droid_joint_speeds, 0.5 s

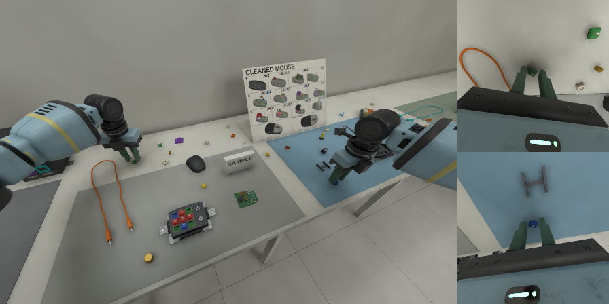R joints 105 56 -76 90 82 -90 12, 552 -363 23, 0 2 -100, 36 -93 -1, 26. L joints 109 38 -77 59 78 -90 25, 649 361 21, 1 1 -100, 9 -100 -1, 25. Torso joints 354. Base. Head 0 43. Camera 215 0 458, 73 0 -68, 0 -100 0

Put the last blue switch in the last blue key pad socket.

[0.00, 0.00, 0.00, 0.00, 0.00, 0.00, 0.00, 0.89, 0.00, -0.01, 0.00, -0.01, 0.00, 0.00, 0.00, 0.90, 0.000, 0.000, 0.000, 0.000, 0.00, 0.00]
